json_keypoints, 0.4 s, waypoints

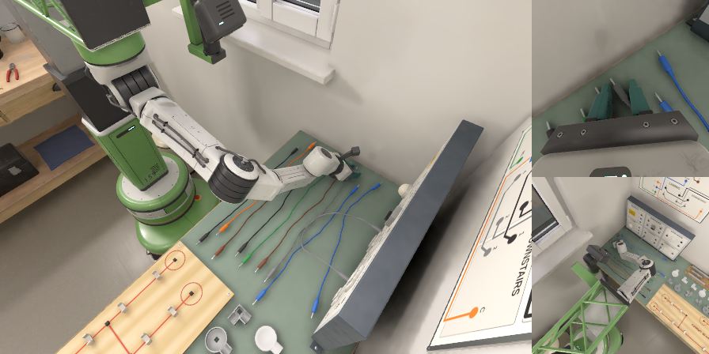R 840 439 878, 35 68 -64, 89 -45 0, 32. Base. Camera 994 -226 1691, -39 43 -81, 76 65 -2
{"arm": {"points": [798.7, 356.7, 955.6, 817.3, 450.3, 878.4, 863.6, 426.7, 878.5]}, "base": [0.0, 0.0, 0.000]}

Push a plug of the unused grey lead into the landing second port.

{"arm": {"points": [798.5, 357.2, 954.4, 831.6, 443.3, 877.0, 849.4, 434.2, 877.1]}}
